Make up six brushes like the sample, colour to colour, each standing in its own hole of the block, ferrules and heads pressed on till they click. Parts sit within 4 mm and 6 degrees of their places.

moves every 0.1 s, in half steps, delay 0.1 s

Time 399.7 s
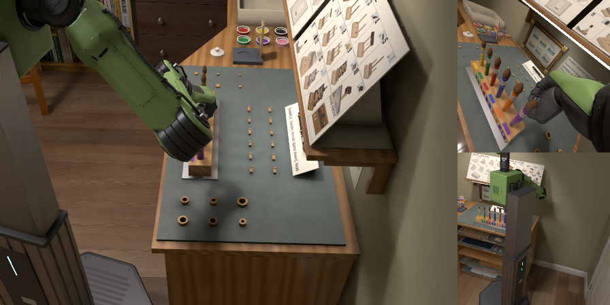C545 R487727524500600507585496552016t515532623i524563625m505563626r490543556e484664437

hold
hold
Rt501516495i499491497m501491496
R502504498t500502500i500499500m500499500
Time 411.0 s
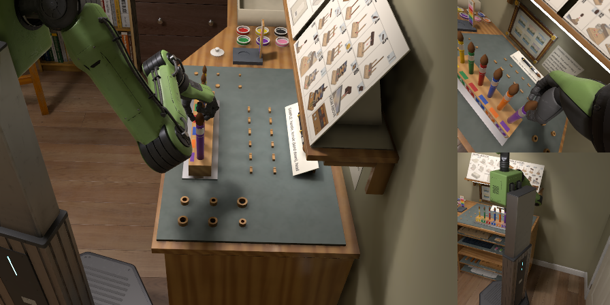C545 R488724524501600500595499532025t515528624i525568625m506568625r489543555e475678442

R484442517497500494500i499505500r500499505
R473446532494498499500r500500506
R456464540491494507500t500490500i499509500m500509500r501499506
R448484537491492513500t500488500i500512500m500512500
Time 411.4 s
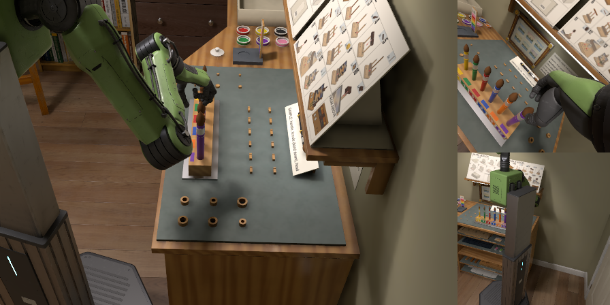C545 R482714529501600497594500534040t515520624i524574625m506575625r490542562e471686451

R459498526493492513500r500499503
R476506516495496510500
R489506505r500500501
hold
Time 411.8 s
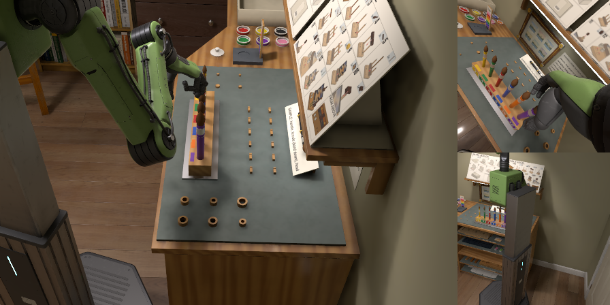C545 R476714533494600493593508537059t515510624i524584625m506584625r490541565e464693459

hold
hold
hold
hold
R491496511498490500500
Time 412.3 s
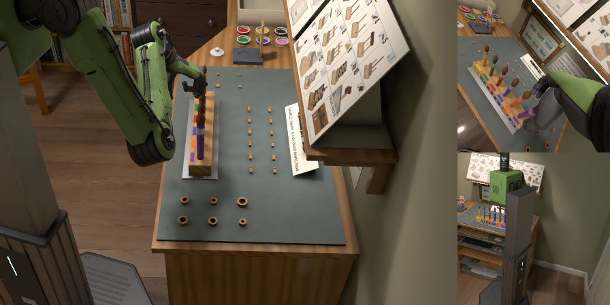C545 R476714533494600493593508537060t515510624i524584625m506584625r490540566e464693459

R482494520498480502500
R471492529498474502500
R467490535498470504500
R464488537498466502500
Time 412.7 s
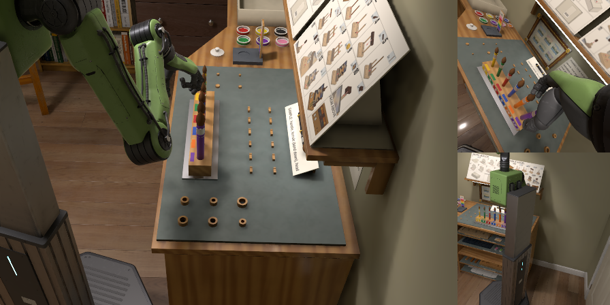C545 R472713537494599490586510550060t515510624i524584625m506584625r490540566e459697465

R467490535498466502500
R469492531498470502500
R473492528500476502500
R480494520500484502500
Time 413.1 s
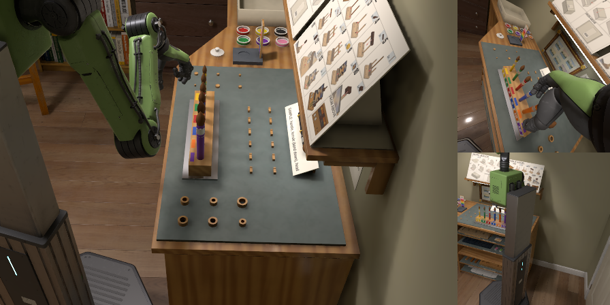C545 R466711543495599488574512566060t515510624i524584625m506584625r490540566e453700471

R487496511500490500500
R493500505
R498500502500498500500
hold
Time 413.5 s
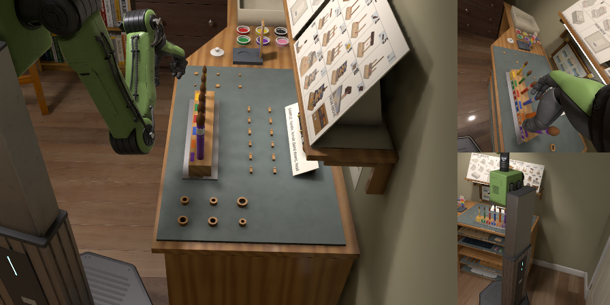C545 R463710546495599487567513573060t515510624i524584625m506584625r490540566e450702475

hold
hold
hold
hold
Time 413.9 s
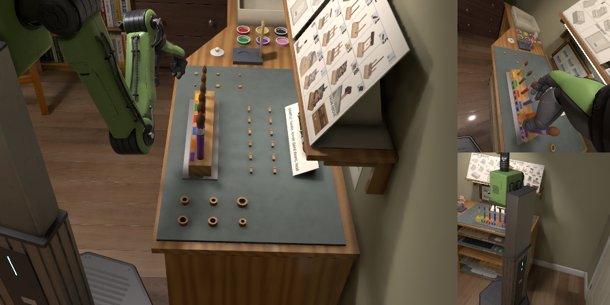C545 R463710547495599487567513573060t515510624i524584625m506584625r490540566e450702475

hold
hold
hold
hold
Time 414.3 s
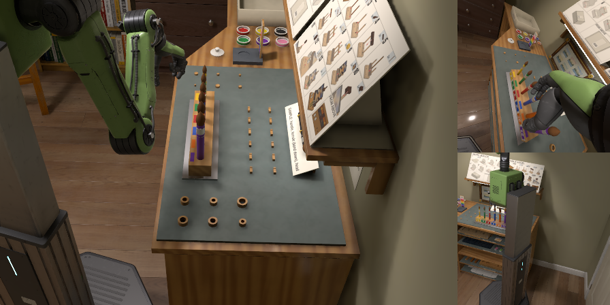C545 R463710546495599487567513573060t515510624i524584625m506584625r490540566e450702475

done
